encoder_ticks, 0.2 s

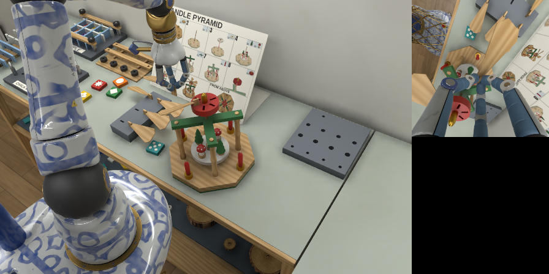R joints -49 29 -36 103 21 55 5, 484 160 237, 0 0 -100, 100 -2 0, 2, tips 0 -11 146, 5 6 146, -7 5 145. Torso joints 566. Base. Camera -89 -444 879, 52 46 -72, 60 -80 -8
1490,2378,1633,3218,2282,2671,2104,2,0,-11,146,5,6,146,-7,5,145,566,0,0,2048

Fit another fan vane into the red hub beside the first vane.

1525,2326,1610,3228,2247,2711,2060,0,0,3,139,-9,-6,135,6,-4,136,566,0,0,2048
